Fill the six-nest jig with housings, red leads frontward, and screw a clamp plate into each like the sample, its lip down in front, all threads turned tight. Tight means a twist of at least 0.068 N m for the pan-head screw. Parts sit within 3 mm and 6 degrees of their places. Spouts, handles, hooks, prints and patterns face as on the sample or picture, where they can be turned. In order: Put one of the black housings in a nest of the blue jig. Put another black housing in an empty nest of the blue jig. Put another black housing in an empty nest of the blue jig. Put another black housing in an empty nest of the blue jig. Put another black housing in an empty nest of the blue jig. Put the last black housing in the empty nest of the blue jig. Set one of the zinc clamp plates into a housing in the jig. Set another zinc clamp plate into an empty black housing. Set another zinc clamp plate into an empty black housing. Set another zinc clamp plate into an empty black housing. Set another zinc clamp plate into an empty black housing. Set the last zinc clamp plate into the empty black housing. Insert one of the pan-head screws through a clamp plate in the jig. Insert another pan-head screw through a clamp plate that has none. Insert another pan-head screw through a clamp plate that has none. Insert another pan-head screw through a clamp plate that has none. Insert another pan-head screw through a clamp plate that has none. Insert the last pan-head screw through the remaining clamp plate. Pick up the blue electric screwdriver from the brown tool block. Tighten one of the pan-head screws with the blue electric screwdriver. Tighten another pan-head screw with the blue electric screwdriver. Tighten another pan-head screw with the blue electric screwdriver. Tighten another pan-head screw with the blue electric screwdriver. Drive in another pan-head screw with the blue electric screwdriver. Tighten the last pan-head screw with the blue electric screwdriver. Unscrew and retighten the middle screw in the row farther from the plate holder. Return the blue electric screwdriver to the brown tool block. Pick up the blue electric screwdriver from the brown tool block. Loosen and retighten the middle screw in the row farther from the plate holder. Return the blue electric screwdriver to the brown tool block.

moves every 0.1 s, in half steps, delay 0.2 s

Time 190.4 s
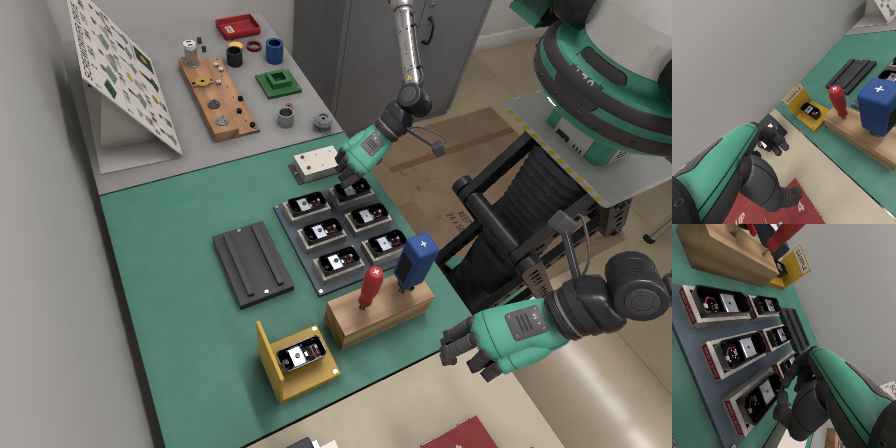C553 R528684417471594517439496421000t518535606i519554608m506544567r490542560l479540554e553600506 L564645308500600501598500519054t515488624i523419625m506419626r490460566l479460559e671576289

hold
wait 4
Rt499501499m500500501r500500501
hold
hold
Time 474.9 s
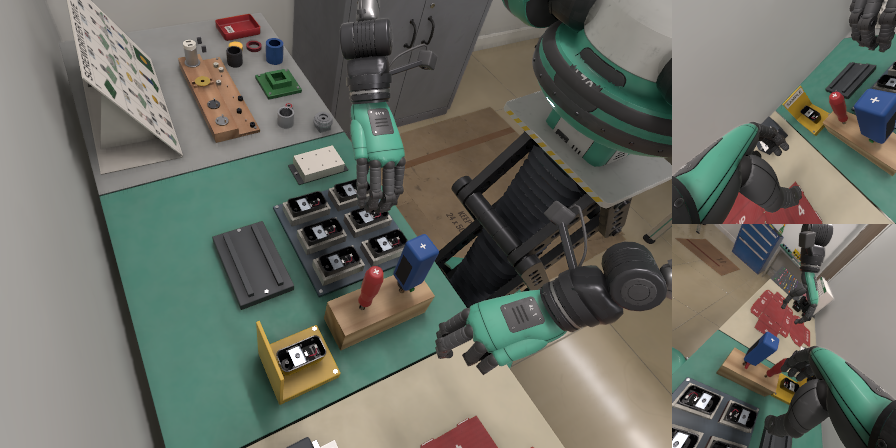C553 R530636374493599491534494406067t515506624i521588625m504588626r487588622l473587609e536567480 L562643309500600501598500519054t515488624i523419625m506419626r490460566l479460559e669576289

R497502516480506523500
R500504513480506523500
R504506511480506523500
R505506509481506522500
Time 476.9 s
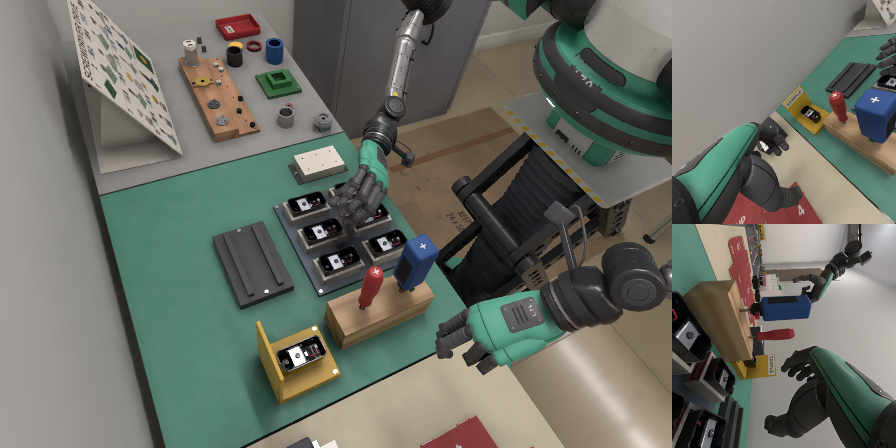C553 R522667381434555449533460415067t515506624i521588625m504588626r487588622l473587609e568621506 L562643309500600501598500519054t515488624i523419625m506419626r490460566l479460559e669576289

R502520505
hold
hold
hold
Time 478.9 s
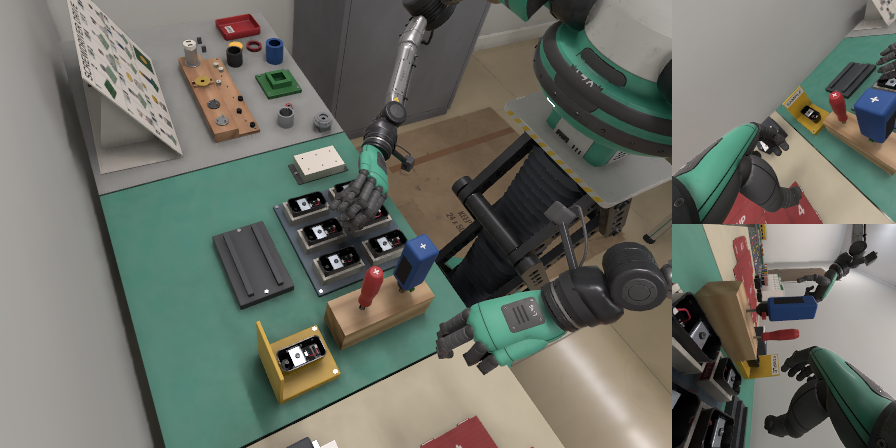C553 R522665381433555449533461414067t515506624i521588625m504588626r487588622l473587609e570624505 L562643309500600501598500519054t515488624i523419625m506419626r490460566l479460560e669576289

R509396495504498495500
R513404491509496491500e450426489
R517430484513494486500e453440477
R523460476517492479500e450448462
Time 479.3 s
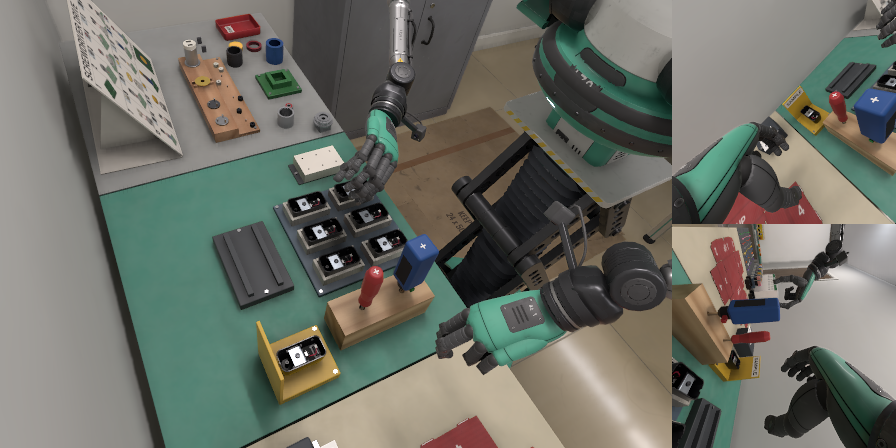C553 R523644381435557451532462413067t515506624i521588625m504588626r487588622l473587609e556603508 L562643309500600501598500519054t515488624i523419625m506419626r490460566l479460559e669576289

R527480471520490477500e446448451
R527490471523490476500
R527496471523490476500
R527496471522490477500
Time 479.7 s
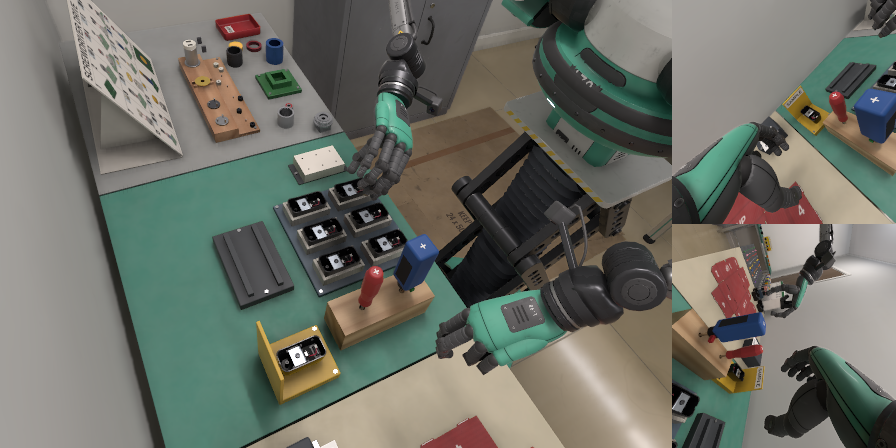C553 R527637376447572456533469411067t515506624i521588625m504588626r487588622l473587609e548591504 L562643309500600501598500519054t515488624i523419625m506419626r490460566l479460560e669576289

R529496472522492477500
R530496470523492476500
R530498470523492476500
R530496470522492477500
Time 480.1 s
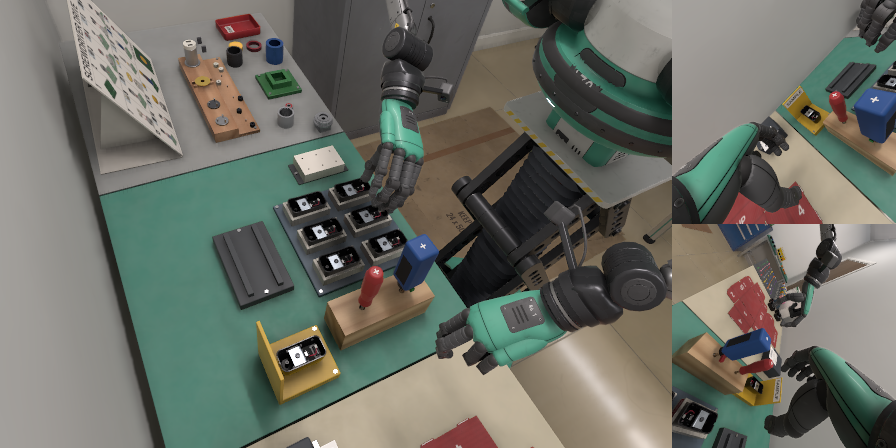C553 R533636370463586466535479408067t515506624i521588625m504588626r487588622l473587609e540579493 L562643309500600501598500519054t515488624i523419625m506419626r490460566l479460560e669576289

R530496470522492477500
R531496468522492477500e480480421
R532496467522490477500e483496425
R535498466520490477500e486510424
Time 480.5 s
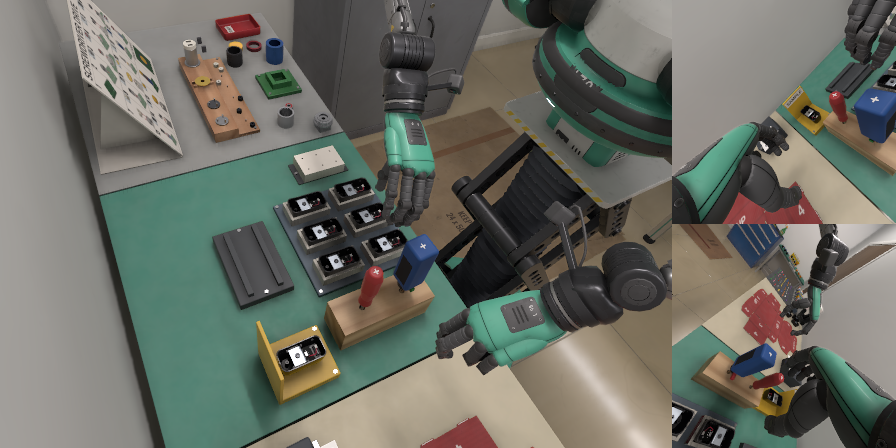C553 R539636364480596480538489408067t515506624i521588625m504588626r487588622l473587609e535570479 L562643309500600501598500519054t515488624i523419625m506419626r490460566l479460559e669576289

R541498462515492474500
R545496458509492473500
R540500464501494480500
R531504473492498489500
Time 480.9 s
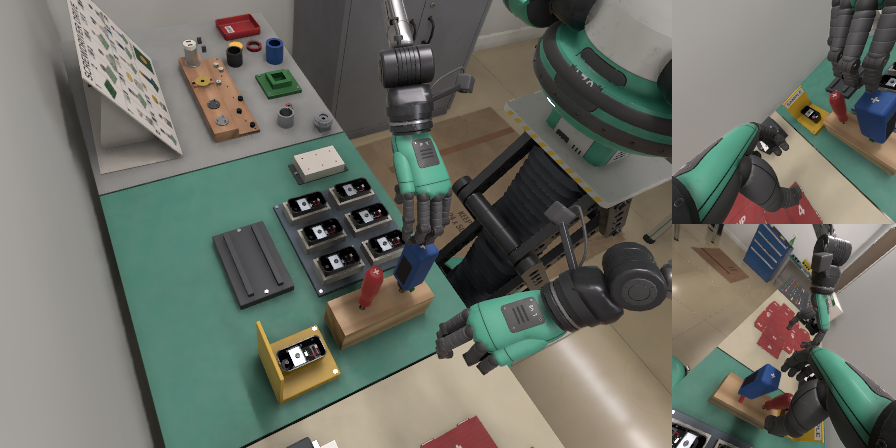C553 R546635356498600493543494410067t515506624i521588625m504588626r487588622l473587609e533568465 L562643309500600501598500519054t515488624i523419625m506419626r490460566l479460560e669576289

R520512485489500495500
R513520495
R506518501
hold
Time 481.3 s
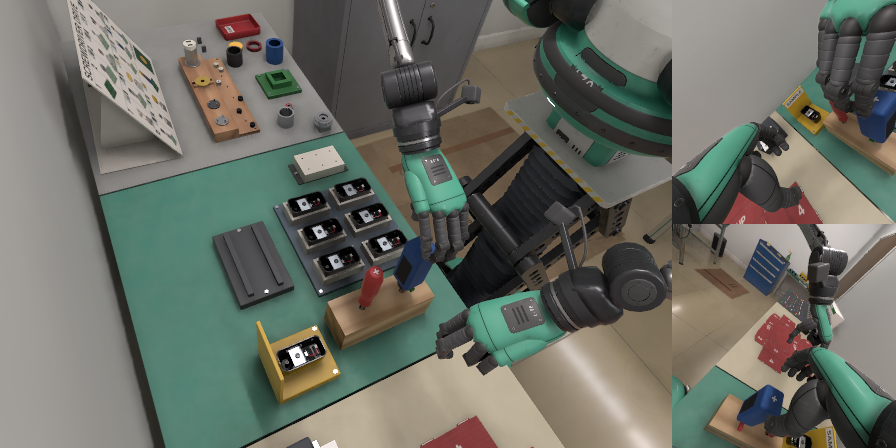C553 R552636351506599489544487411067t515506624i521588625m504588626r487588622l473587609e532573460 L562643309500600501598500519054t515488624i523419625m506419626r490460566l479460560e669576289

hold
hold
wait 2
R502510501500496500500
R500524500500492500500
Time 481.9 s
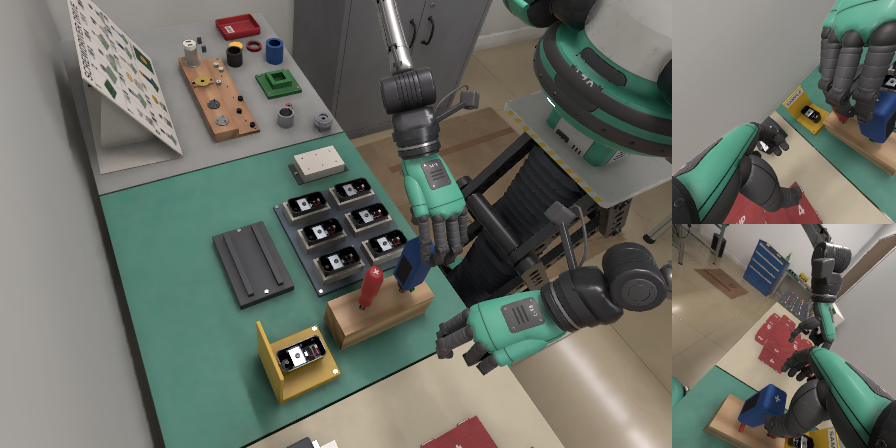C553 R552638351506599488544487411067t515506624i521588625m504588626r487588622l473587609e532574460 L562643309500600501598500519054t515488624i523419625m506419626r490460566l479460560e669576289

R500540500500492500500e500536478
R502554501500494500500
R502560501
R502558501
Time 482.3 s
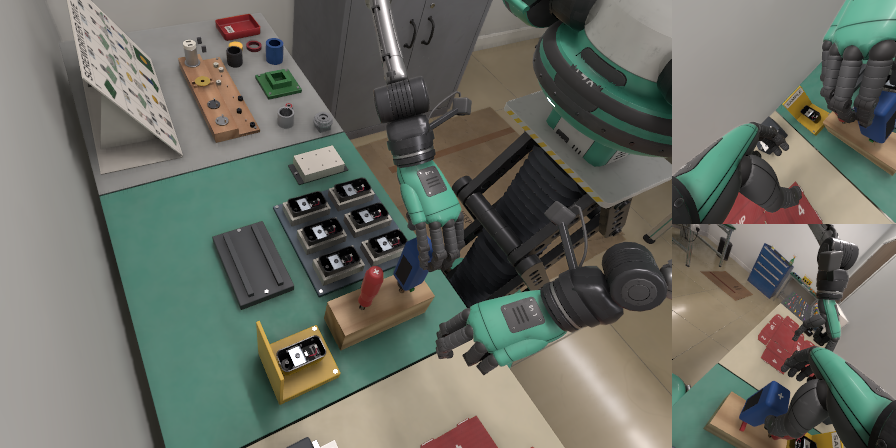C553 R552642350507599489548487413067t515506624i521588625m504588626r487588622l473587609e532578458 L562643309500600501598500519054t515488624i523419625m506419626r490460566l479460560e669576289

R504546502
R503532504
hold
R504504502
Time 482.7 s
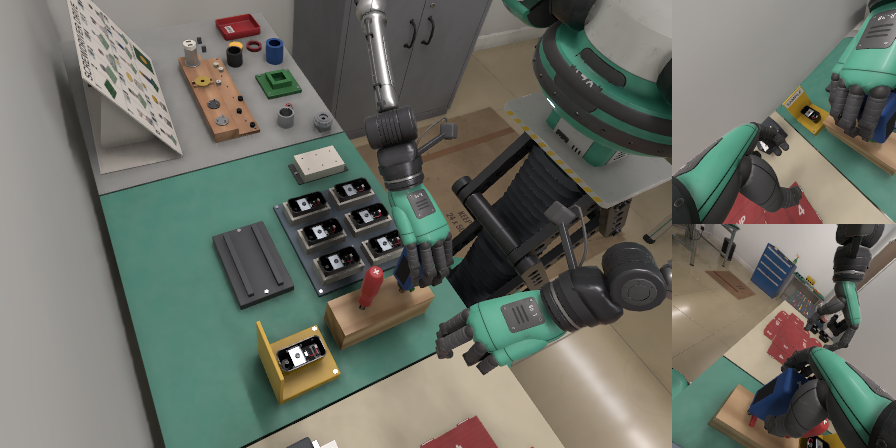C553 R552654350508599489549486414067t515506624i521588625m504588626r487588622l473587609e532585457 L562643309500600501598500519054t515488624i523419625m506419626r490460566l479460559e669576289

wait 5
R504500502
hold
hold
Rt500505500i500495500m500495499r500495500l500495500
R504500502
Rt500505500i500495500m500495500l500495500
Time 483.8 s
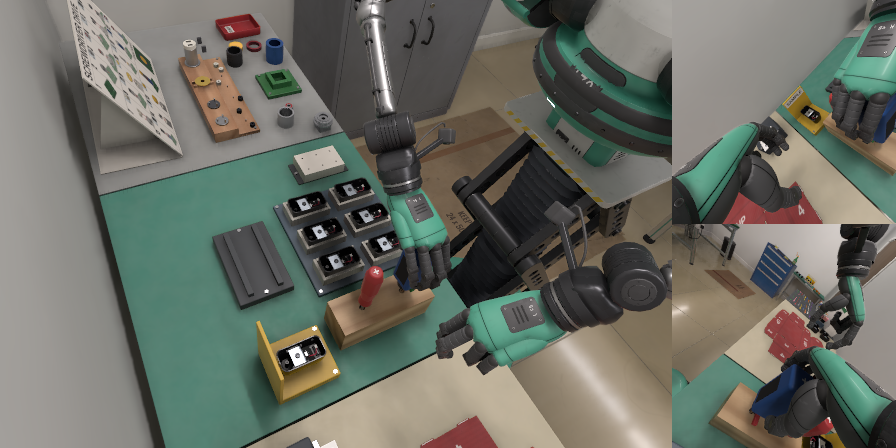C553 R552656350507599489549486414067t515506624i521588625m504588626r487588622l473587609e532586457 L562643309500600501598500519054t515488624i523419625m506419626r490460566l479460560e669576289

Rt500505500i500495500m500495500r500495500l500495500
Rt500504500i500495500m500495500r500495500l500495500
Rt500504500i500495500m499495500r500495500l500495500
Rt500504500i500495500m499495500r500495500l500495500
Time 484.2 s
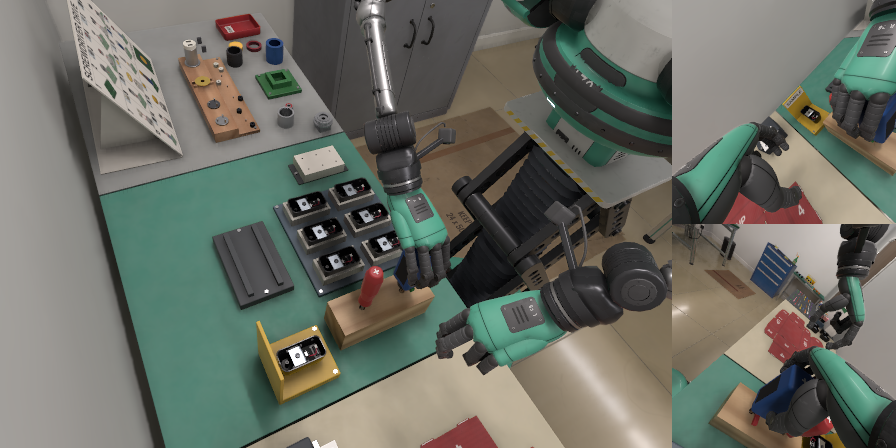C553 R552656350507599489549486414056t515511624i521582625m504582625r487582622l473581609e532585456 L562643309500600501598500519054t515488624i523419625m506419626r490460566l479460559e669576289

Rt500504500i500495500m500495500r500495500l500495500
Rt500504500i500495500m500495500r500495500l500495500
Rt500504500i500495500m500495500r500494500l500495500
Rt500505500i500495500m500495500r500494500l500495500
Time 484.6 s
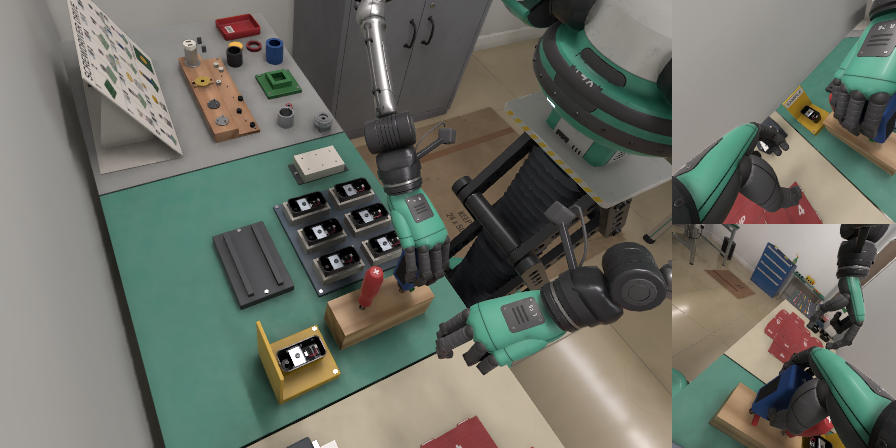C553 R552656350507599489549486414045t515516624i521575625m504575625r487576622l473574609e532585456 L562643309500600501598500519054t515488624i523419625m506419626r490460566l479460560e669576289

Rt500501500i500499500m501500500r500495500l500498500
Rt501518497i499492498m500497499
Rt503534490i499484495m500493497
Rt504544483i499478493m500489496r501493498
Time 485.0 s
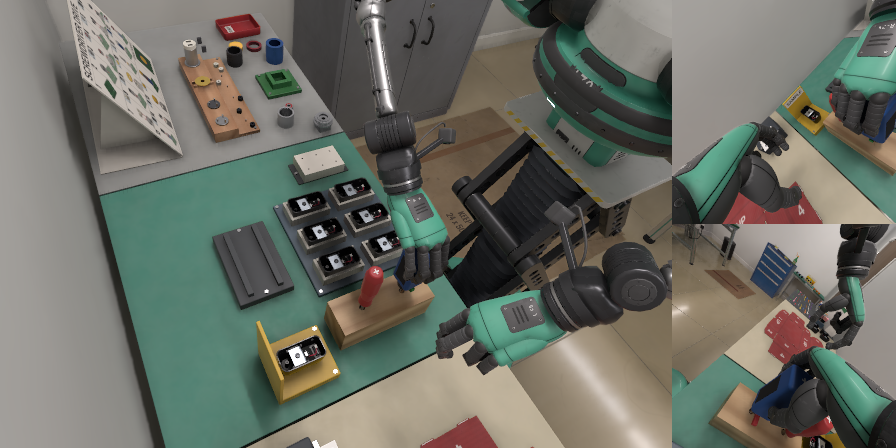C553 R552656350507599489549486414040t515517625i521572626m504572626r487569622l473569609e532585456 L562643309500600501598500519054t515488624i523419625m506419626r490460566l479460560e669576289

Rt504542484m500488496
R504494500t504542483i499475492m501486496r501492498l500498500
R506484501
R504464500t503542483e499490493
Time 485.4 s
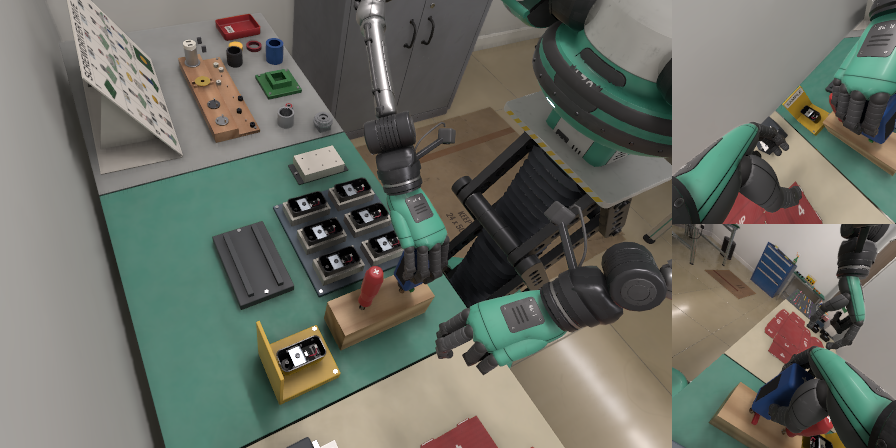C553 R551656350507599489549487414036t516521624i521572625m504572625r487569622l473569609e532585456 L562643309500600501598500519054t515488624i523419625m506419626r490460566l479460560e669576289

R504440502i500475492e498478499
R504424502e499476497
R505422503e500478500
R508438511498492499500e500490504
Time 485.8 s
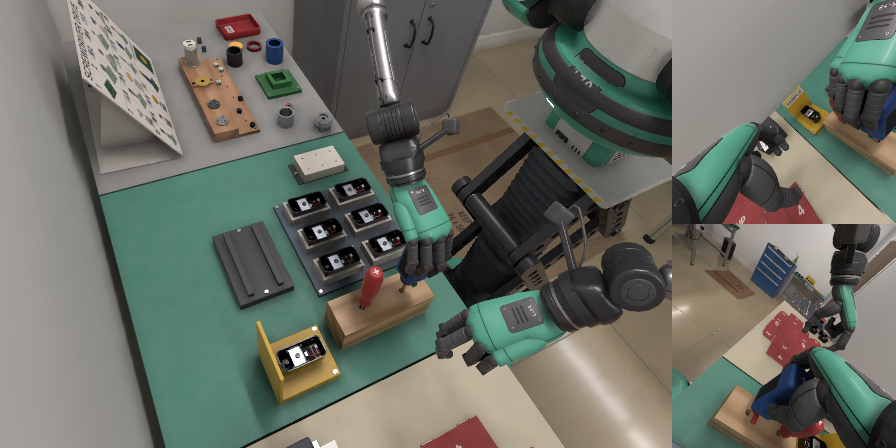C553 R551649350507599489549487414036t517521624i520572625m504571625r487568622l472567609e532581457 L562643309500600501598500519054t515488624i523419625m506419626r490460566l479460560e669576289

R513464528498480499500t501542482
R517488551500466500500
R526506570500452500500
R531516586500440500500
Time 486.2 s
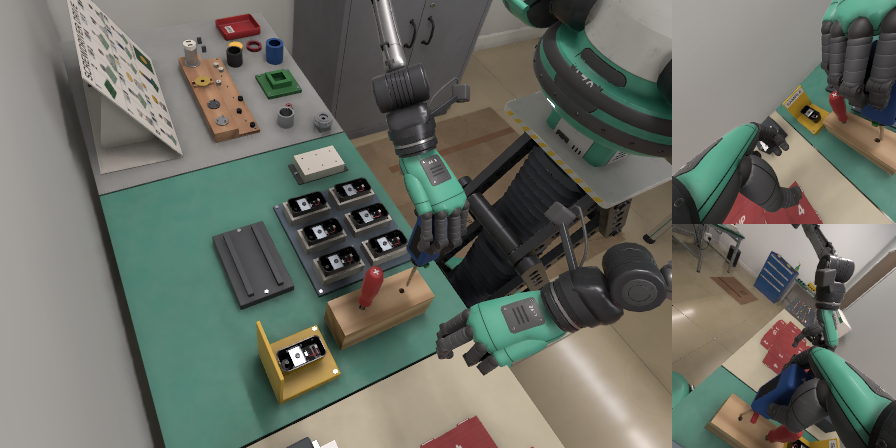C553 R553636353508599488555486417036t517521624i521572625m504571625r487568622l472567609e532576461 L562643309500600502598500519054t515488624i523419625m506419626r490460566l479460559e669576289

R535520597500432500500e503532517
R537520603500428500500t500542483e503522512
R537520603498426499500e503518508
R537522603501426498500e502514505
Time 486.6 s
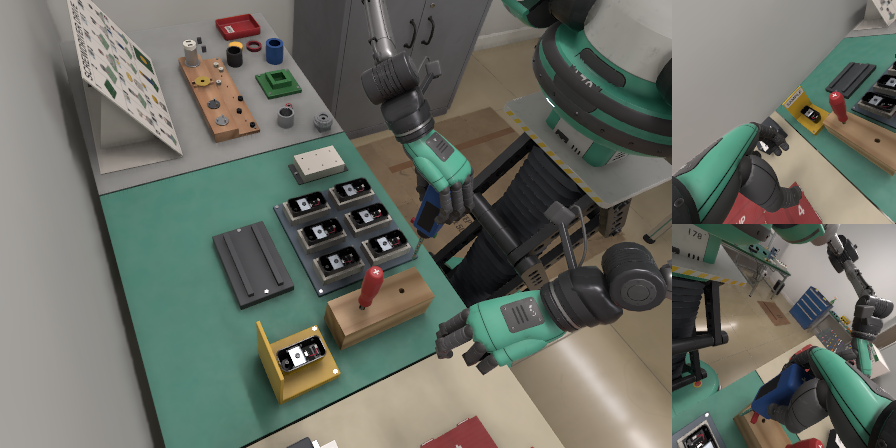C553 R558638370512599492583486446036t517521624i521572625m504571625r487568622l472567609e533583468 L562643309500600501598500519054t515488624i523419625m506419626r490460566l479460560e669576289

R537522603503426499500e501514498
R538522601503428499500e501512498
R537524598501430498500e501510498
R532534585501438498500e500512496
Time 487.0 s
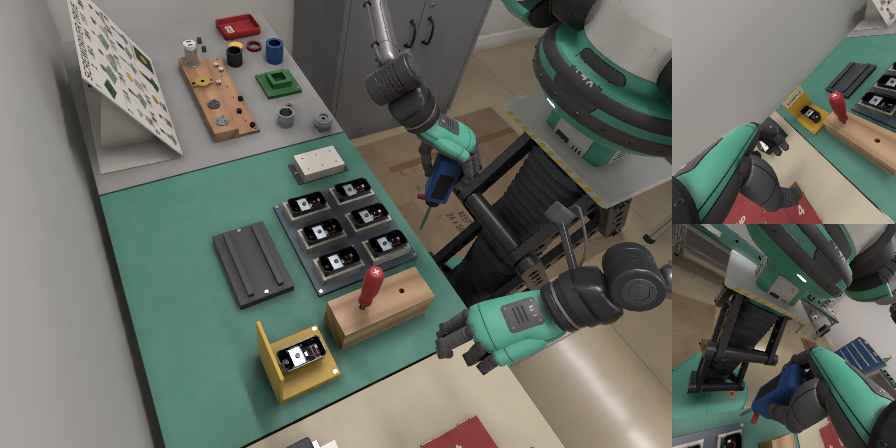C553 R565642392515599498599485497036t516521624i521571625m504571625r487568622l472567609e533585473 L562643309500600501598500519054t515488624i523419625m506419626r490460566l479460560e669576289

R525548563503454499500e500520491
R514550540502472501500e501520485
R508538520502488501500
R504522506t499542483
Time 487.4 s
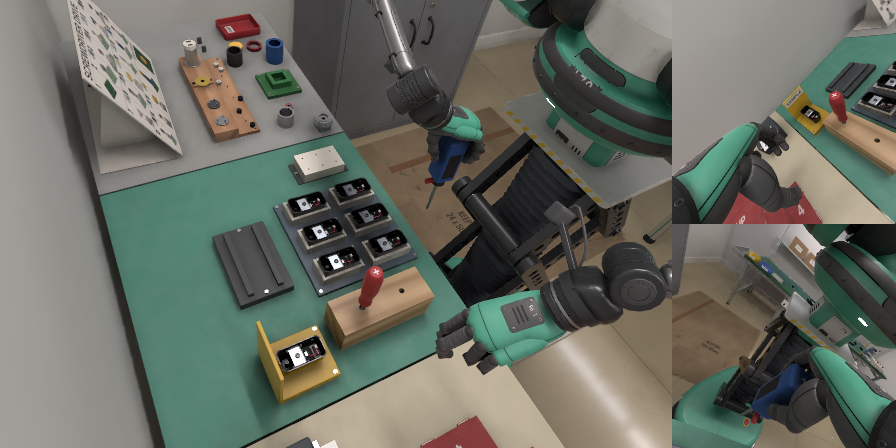C553 R571649409516599504591484539036t516521624i521571625m504571625r487568622l472567609e534587475 L562643309500600501598500519054t515488624i523419625m506419626r490460566l479460559e669576289

R504512502
hold
hold
hold
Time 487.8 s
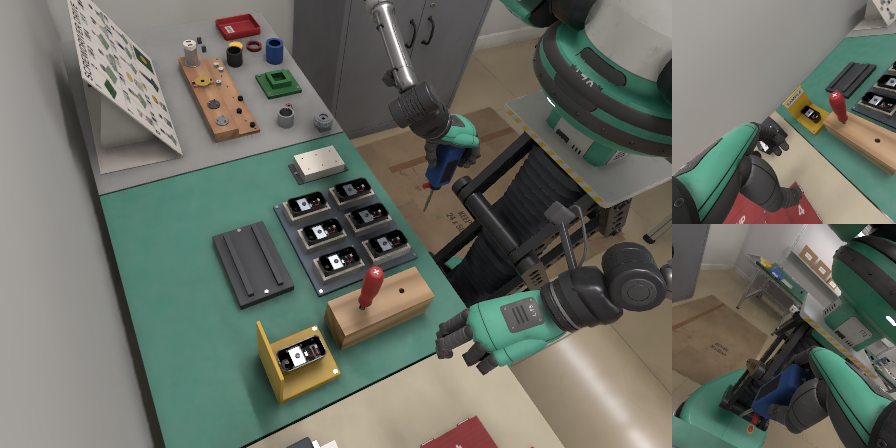C553 R572655411515599506588484544036t515521624i521571625m504571625r487568622l472567609e534590474 L562643309500600501598500519054t515488624i523419625m506419626r490460566l479460560e669576289

hold
R502508501
R502522501500498500500
R502542501
R503558499499498502500
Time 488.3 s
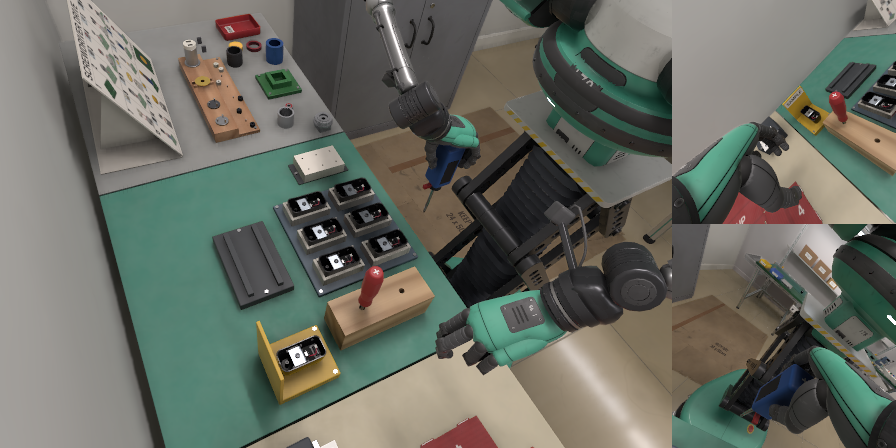C553 R572656411515599506588484544036t515520624i521571625m504572625r487568622l472567609e534590474 L562643309500600501598500519054t515488624i523419625m506419626r490460566l479460559e669576289

R502570501499498502500
R504572502e501530470
R502570501e502528468
R500564500e505528471
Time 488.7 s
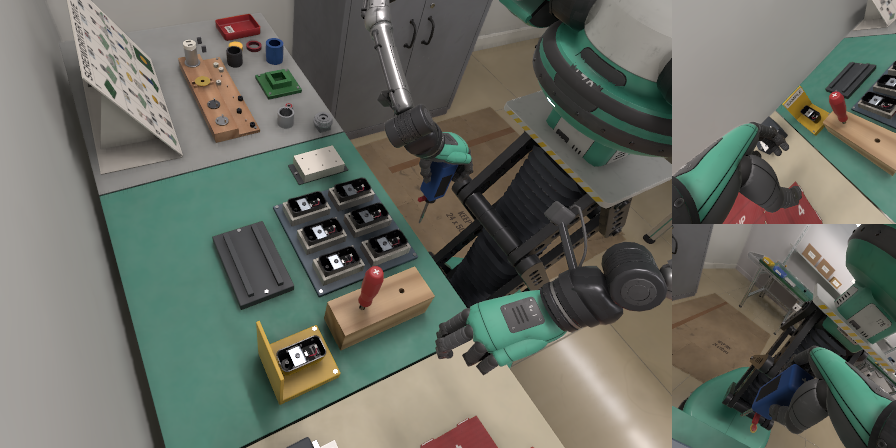C553 R572667411515599506588484545036t514520624i521571625m504571625r487568622l472567609e535595471 L562643309500600501598500519054t515488624i523419625m506419626r490460566l479460559e669576289

R500550500
R498536499
R494520499
R490506497
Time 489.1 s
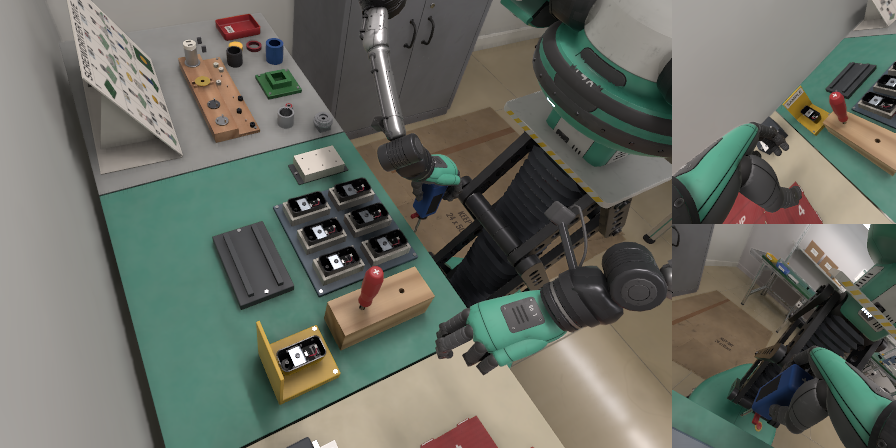C553 R572681411515599506588484545036t514520624i521571625m504572625r487568622l472567609e536601468 L562643309500600501598500519054t515488624i523419625m506419626r490460566l479460559e669575289

R493498496
hold
hold
hold
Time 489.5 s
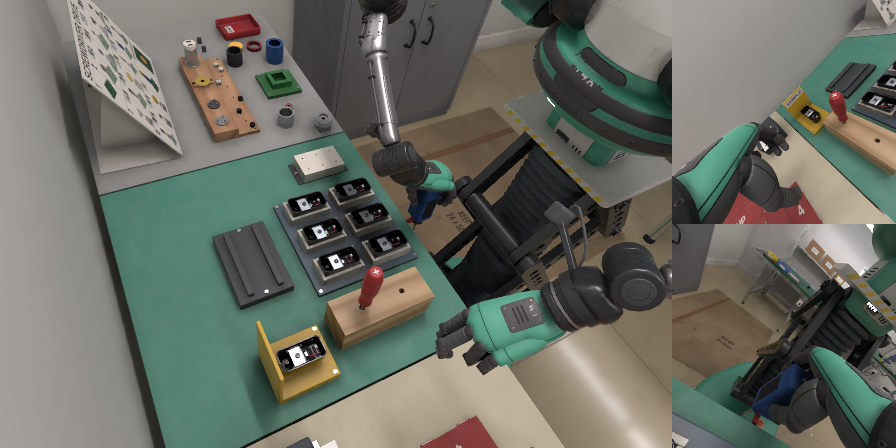C553 R570684410515599506588484545036t514520624i521571625m504572625r487569622l472567609e536602467 L562643309500600501598500519054t515488624i523419625m506419626r490460566l479460560e669576289

R500500500
R496500498
R493500496t502542483i500476493m500486495
R490500497
R490500497
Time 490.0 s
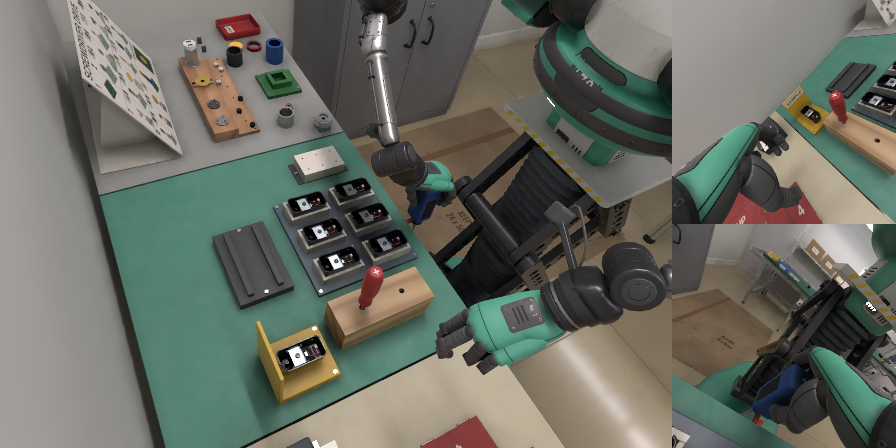C553 R569683410515599506588484545036t514520624i521571625m504572625r487569622l472567609e536602466 L562643309500600501598500519054t515488624i523419625m506419626r490460566l479460560e669576289

R491498496
R495498497
hold
hold
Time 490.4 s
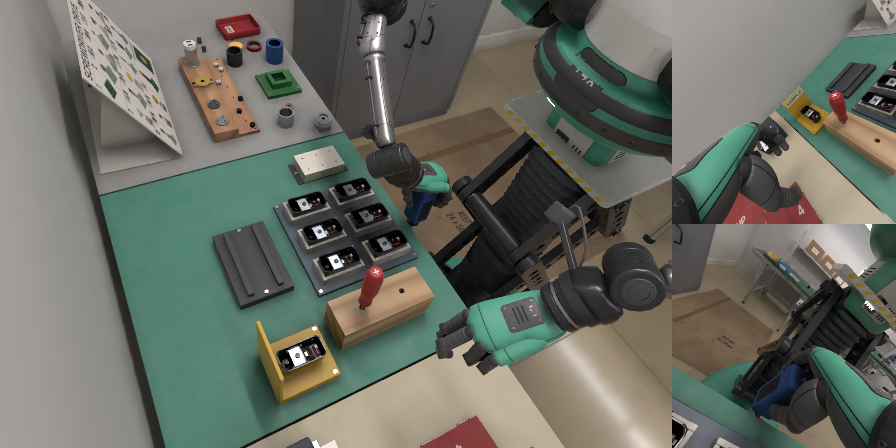C553 R567683409515599506588484545036t514520624i522571626m504572625r487569622l472567609e536602465 L562643309500600501598500519054t515488624i523419625m506419626r490460566l479460559e669576289

R509500504
R518498509
R524488514
R526474515
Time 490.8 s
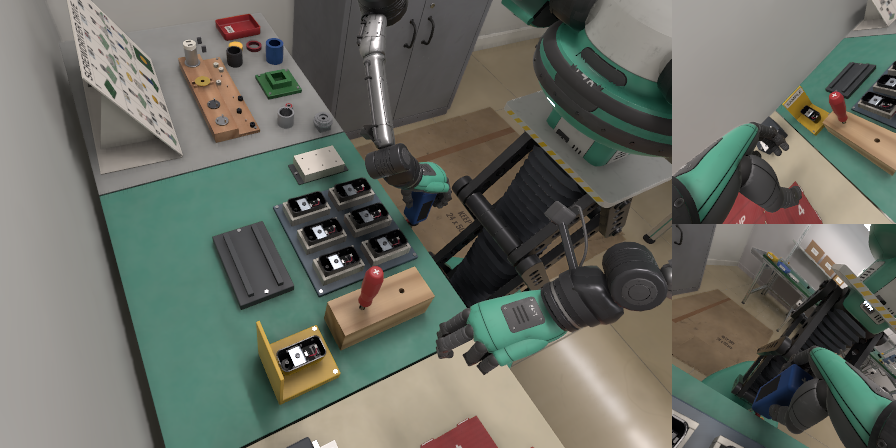C553 R567683409515599506588484545036t514520624i522571626m504571625r487569622l472567609e536602465 L562643309500600501598500519054t515488624i523419625m506419626r490460566l479460559e669576289

R520452510e492478503
R509432504t503542483e490468502
R504412502e491464505
R501400503e492460507
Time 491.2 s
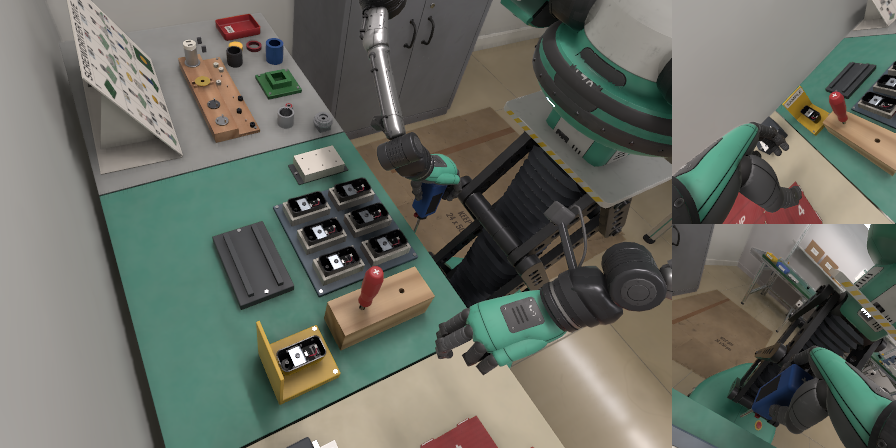C553 R572678411515599506588485546036t514520624i522571626m504571625r487569622l472567609e536599469 L562643309500600501598500519054t515488624i523419625m506419626r490460566l479460559e669576289

R503396504e493460505
R504396502e495460502
R498400499e496462500
R488412497502504501500e496466498
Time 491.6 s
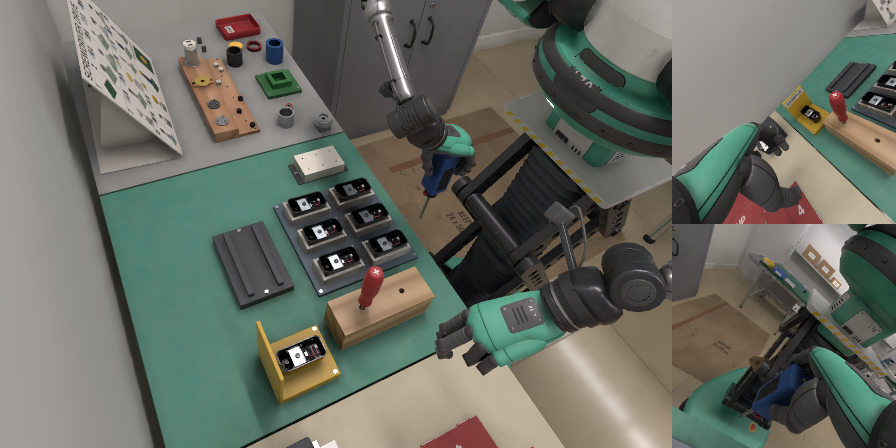C553 R571657411514599506588485546036t515520624i522571626m504571625r487568622l472567609e534590473 L562643309500600501598500519054t515488624i523419625m506419626r490460566l479460560e669576289

R465438490502512501500e497476496
R440462482501518498500e497486492
R418484476501524498500e496496485
R408498473500528500500e495502478
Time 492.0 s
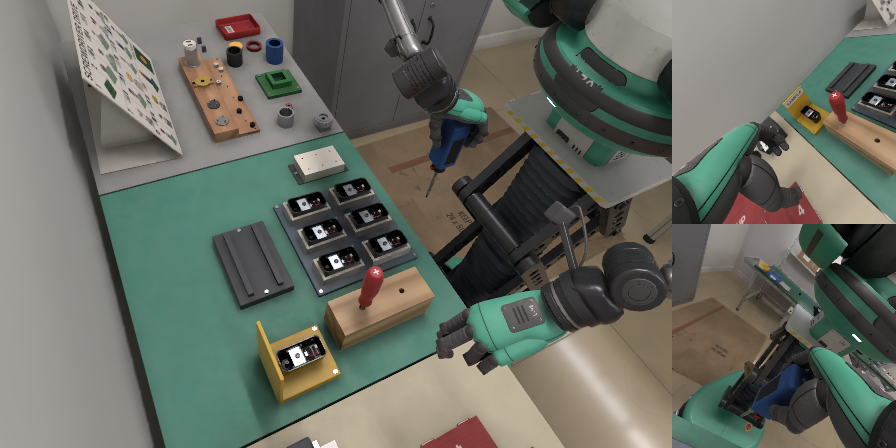C553 R568639410514599505589485542036t515520624i522571626m504571625r487568622l472567609e534583475 L562643309500600501598500519054t515488624i523419625m506419626r490460566l479460560e669576289

R408502473499528502500e494504471
R417504475501526503500t504542483e493504463
R436516480501520503500e493510463
R456528485499514502500e494516462
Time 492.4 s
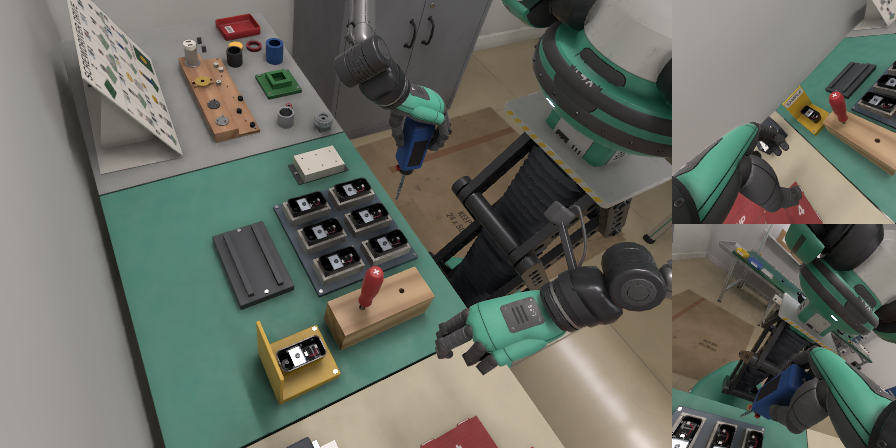C553 R549637404516599503596484524036t515520624i522571626m504571625r487568622l472567609e534582474 L562643309500600501598500519054t515488624i523419625m506419626r490460566l479460559e669576289

R477530493e496518467
R494522499499502502500e497510474
R504516502
hold
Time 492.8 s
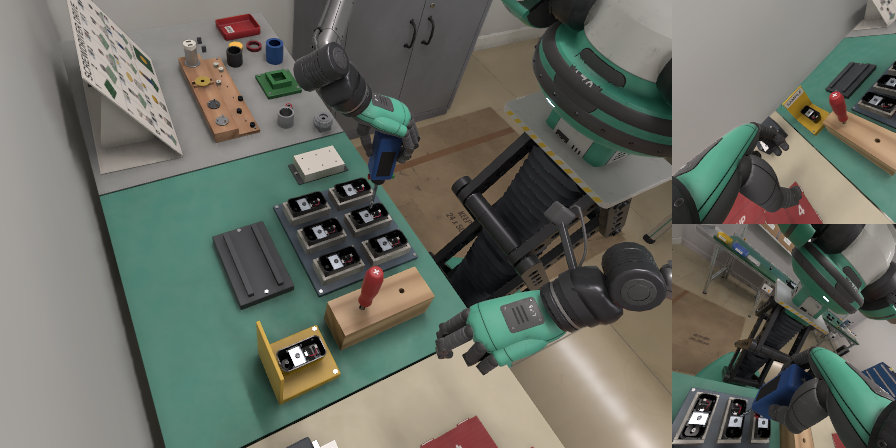C553 R538641400516599501598484513036t515520624i522571626m504571625r487568622l472567609e533584471 L562643309500600501598500519054t515488624i523419625m506419626r490460566l479460560e669576289

hold
hold
hold
hold
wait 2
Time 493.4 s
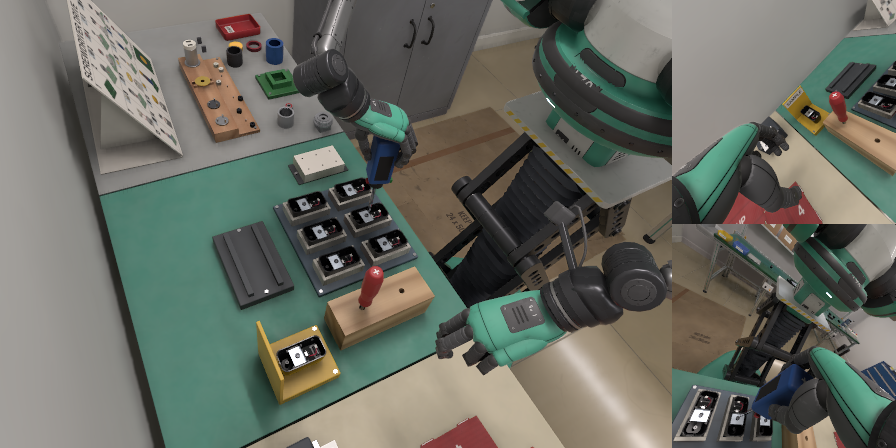C553 R538644400515599501598484513036t515520624i522571626m504571625r487568622l472567609e533584471 L562643309500600501598500519054t515488624i523419625m506419626r490460566l479460560e669576289

R503500504
R501504503
R501508503
R502512501
R502512501
R504512502
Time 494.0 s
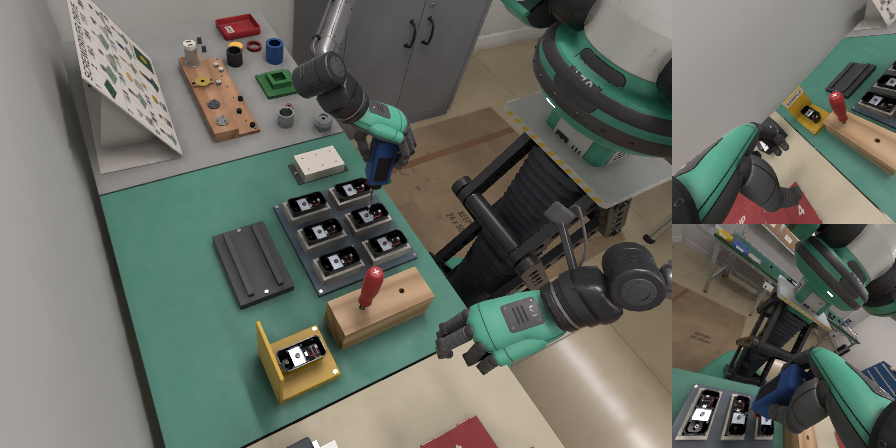C553 R537645400515599501598484513036t515520624i522571626m504571625r487568622l472567609e533584471 L562643309500600501598500519054t515488624i523419625m506419626r490460566l479460560e669576289

R505512503
R504510502
R503508504
R503508504500498500500
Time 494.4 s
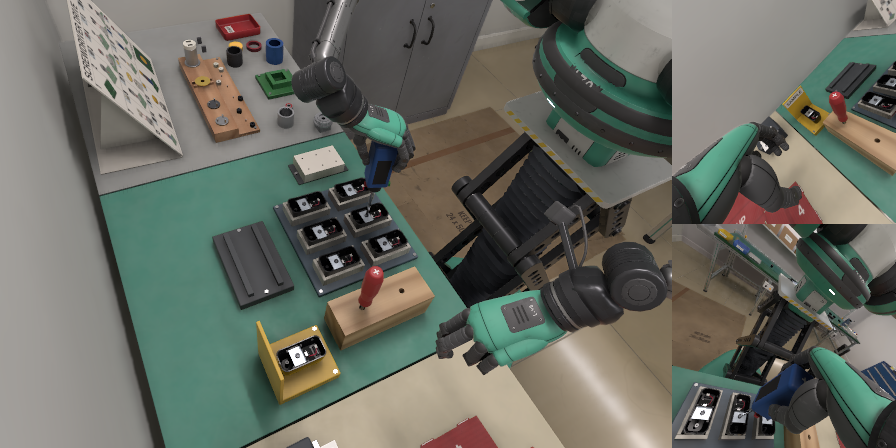C553 R537646400516599501598484513036t516520624i522571626m504571625r487568622l472567609e533585470 L562643309500600501598500519054t515488624i523419625m506419626r490460566l479460559e669576289

R503506504
hold
hold
hold
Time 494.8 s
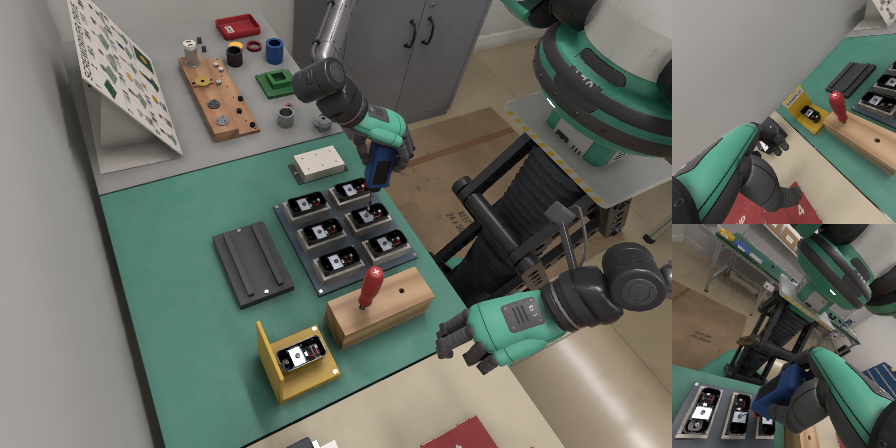C553 R537647400515599501598484514036t517520624i522571626m504571625r488568622l472567609e533586470 L562643309500600501598500519054t515488624i523419625m506419626r490460566l479460560e669576289

R503504504500498500500
Rt498542483i499475492m500488496
R503506504
hold
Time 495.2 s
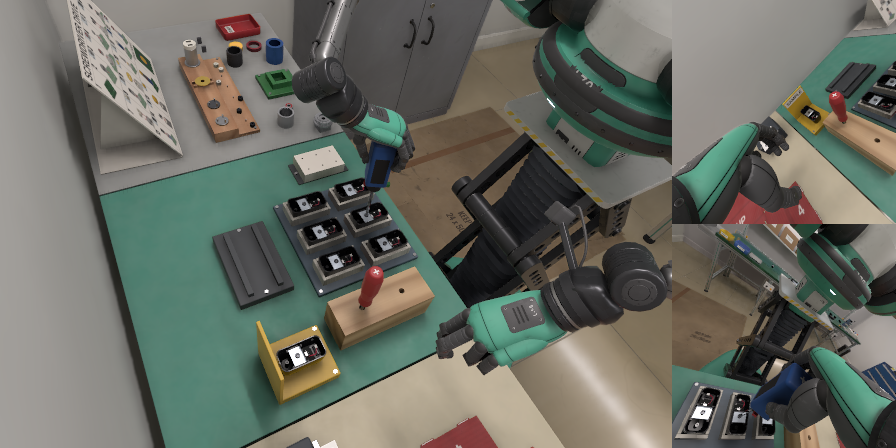C553 R537647400516599501598484514035t521521624i521572626m504570625r488565621l472567609e533586470 L562643309500600501598500519054t515488624i523419625m506419626r490460566l479460559e669576289

R503506504500496500500
Rt495542483
hold
R502504501
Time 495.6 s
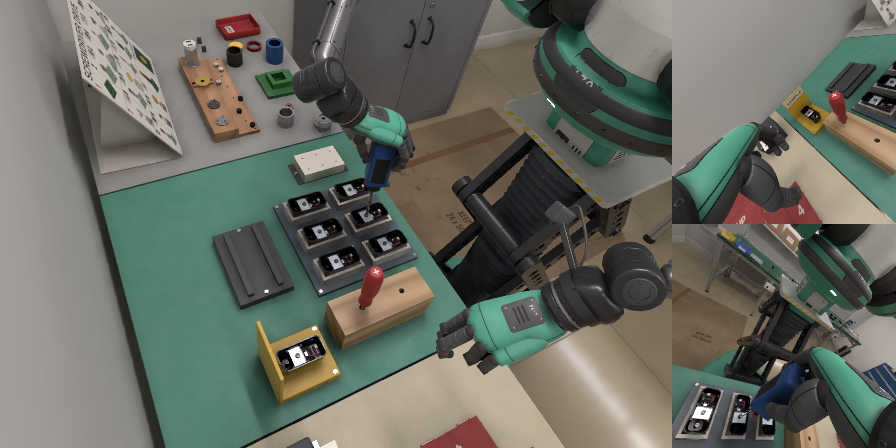C553 R537647400516599501598484515035t520521624i522572626m503570625r488566621l472567609e533586470 L562643309500600501598500519054t515488624i523419625m506419626r490460566l479460560e669576289

hold
R504506502500498500500
Rt496542483r501494498
hold
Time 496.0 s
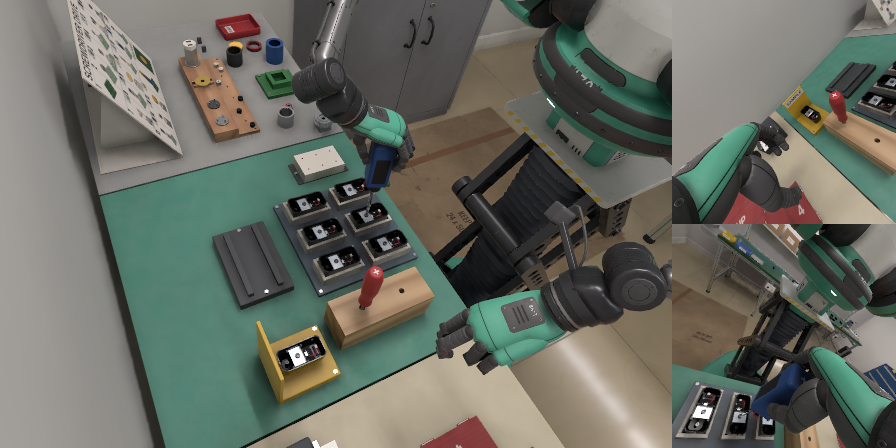C553 R537647400516599501598484515036t518521624i522572626m503571625r487567622l472567609e533586470 L562643309500600501598500519054t515488624i523419625m506419626r490460566l479460559e669576289

R501504503500496500500
hold
hold
R504506502
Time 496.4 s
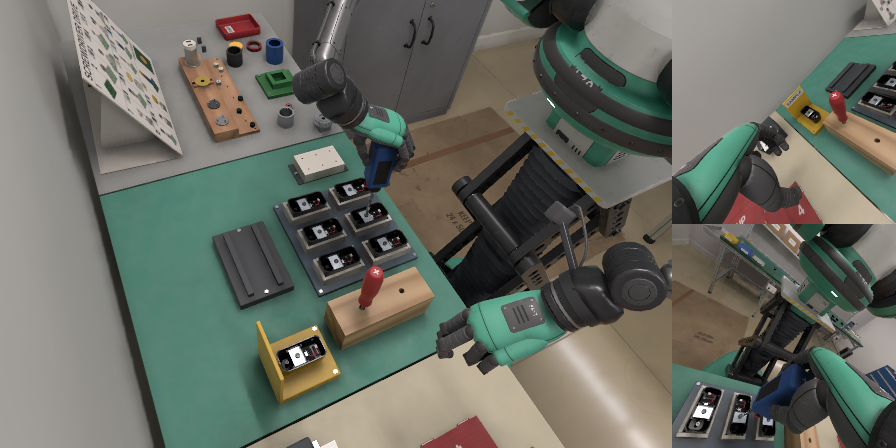C553 R537647400516599502597484517036t514521624i522571626m504572625r487569622l472567609e533586470 L562643309500600501598500519054t515488624i523419625m506419626r490460566l479460560e669576289

hold
hold
Rt502542483i498477492m501486495
R504504502500502500500
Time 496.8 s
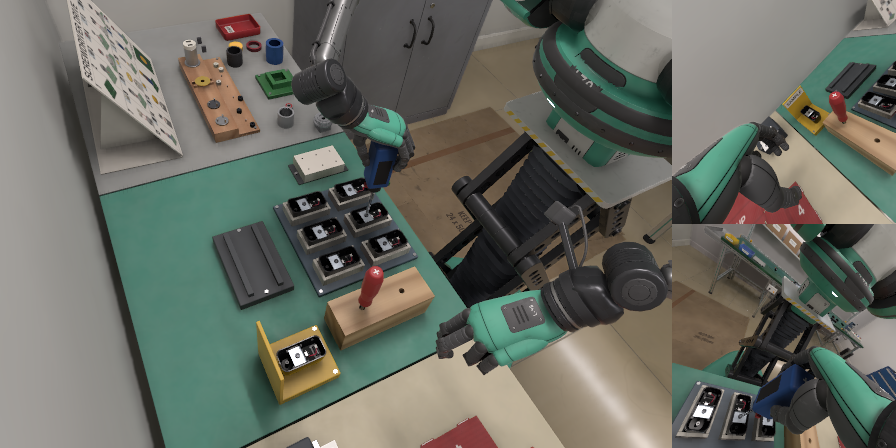C553 R537647400516599502597484517036t512520624i522571626m504572625r487569622l472567609e533586469 L562643309500600501598500519054t515488624i523419625m506419626r490460566l479460560e669576289

R504500502500506500500
R504496502500506500500t504542484r501492498
R504492502500506500500
R504488502
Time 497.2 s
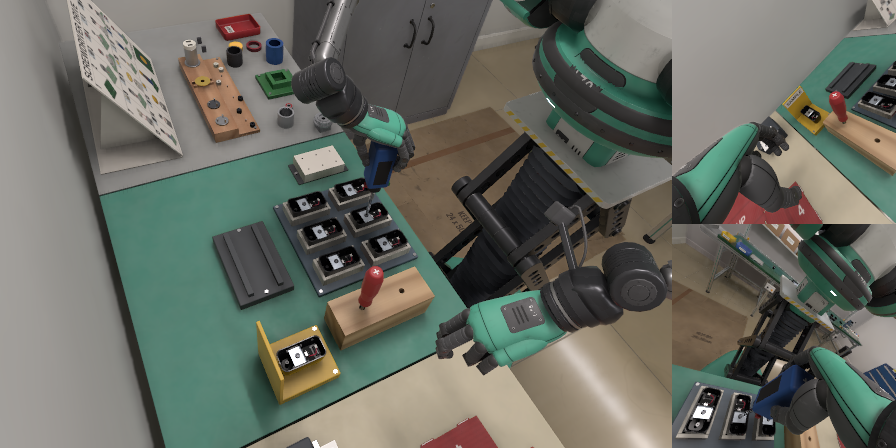C553 R537647400516599502598484514036t512520624i521570625m504572625r487569622l472567609e533586470 L562643309500600501598500519054t515488624i523419625m506419626r490460566l479460559e669576289

R504484502
R504486502
R504492502
Rt505543483
